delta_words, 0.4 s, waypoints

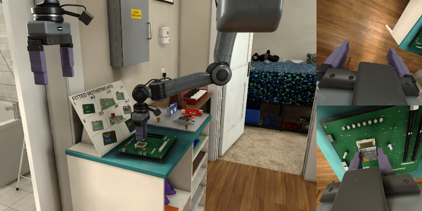R -80 474 1098, 0 100 0, 34 0 94, 39. L -247 102 604, 0 100 0, 24 0 97, 94. Base. Camera 1321, 0 28 96, 100 0 0

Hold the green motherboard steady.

R left 3 down 12 near 4 tipaway 0 close 5 L right 1 tipaway 0 B500500500
